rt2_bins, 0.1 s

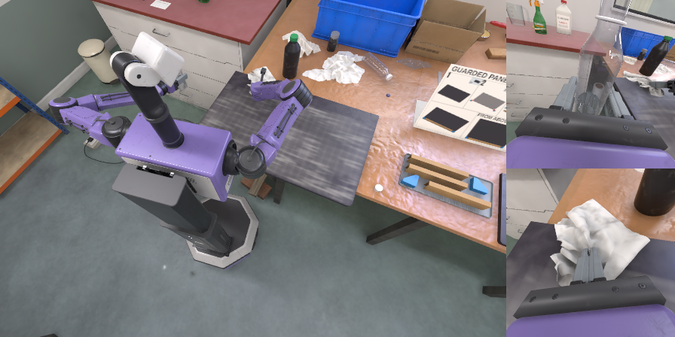R 690 -114 855, 78 17 -61, 22 -98 0, 3. L 567 283 963, 94 -31 -14, -32 -95 0, 50. Base. Camera -271 -372 1823, 42 15 -90, 27 -96 -4

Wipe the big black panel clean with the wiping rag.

0 123 103 128 129 129 119 255 128 128 128 128 128 128 136 128 128 128
